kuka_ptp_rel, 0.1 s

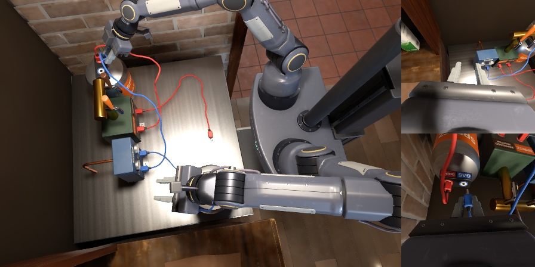R joints -16 38 -38 75 37 36 -56, 680 -282 309, 63 16 -76, -29 96 -3, 19. L joints 4 0 10 111 156 -22 3, 520 213 409, 75 -16 -64, -21 -98 0, 34. Torso joints 581. Base. Camera 420 304 1142, -3 -30 -95, -99 13 -1

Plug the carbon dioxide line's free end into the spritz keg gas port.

R: PTP_REL {A1 1.53, A2 2.29, A3 0.64, A4 -2.99, A5 0.47, A6 0.57, A7 0.17}
R: GRIP(0.0)
L: PTP_REL {A1 0.01, A2 -0.05, A3 -0.01, A4 0.03, A5 0.06, A6 0.00, A7 -0.06}
